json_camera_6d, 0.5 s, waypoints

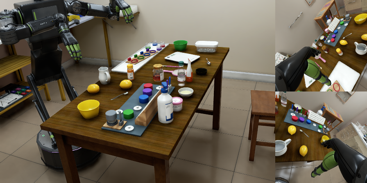R -364 -212 1658, 9 89 45, 60 31 -74, 96, tips 15 -12 123, 21 106 124, 4 106 125, -13 107 122, -28 104 102. L -97 -471 1868, 9 89 45, -60 -31 74, 96, tips 15 12 123, 21 -106 124, 4 -106 125, -13 -107 122, -28 -104 102. Base. Camera 1514, -9 -89 -45
{"right": {"position": [-0.364, -0.212, 1.658], "rotation": [0.798, -0.331, 0.503, 0.596, 0.312, -0.740], "gripper": 0.096, "thumb": [0.015, -0.012, 0.123], "index": [0.021, 0.106, 0.124], "middle": [0.004, 0.106, 0.125], "ring": [-0.013, 0.107, 0.122], "little": [-0.028, 0.104, 0.102]}, "left": {"position": [-0.097, -0.471, 1.868], "rotation": [-0.798, 0.331, -0.503, -0.596, -0.312, 0.740], "gripper": 0.096, "thumb": [0.015, 0.012, 0.123], "index": [0.021, -0.106, 0.124], "middle": [0.004, -0.106, 0.125], "ring": [-0.013, -0.107, 0.122], "little": [-0.028, -0.104, 0.102]}, "base": [0.000, 0.000, 0.000]}

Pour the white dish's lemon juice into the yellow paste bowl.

{"right": {"position": [-0.359, -0.210, 1.657], "rotation": [0.799, -0.328, 0.504, 0.596, 0.316, -0.738], "gripper": 0.096, "thumb": [0.015, -0.012, 0.123], "index": [0.021, 0.106, 0.124], "middle": [0.004, 0.106, 0.125], "ring": [-0.013, 0.107, 0.122], "little": [-0.028, 0.104, 0.102]}, "left": {"position": [-0.091, -0.469, 1.868], "rotation": [-0.799, 0.328, -0.504, -0.596, -0.316, 0.738], "gripper": 0.096, "thumb": [0.015, 0.012, 0.123], "index": [0.021, -0.106, 0.124], "middle": [0.004, -0.106, 0.125], "ring": [-0.013, -0.107, 0.122], "little": [-0.028, -0.104, 0.102]}, "base": [0.103, 0.085, -0.202]}
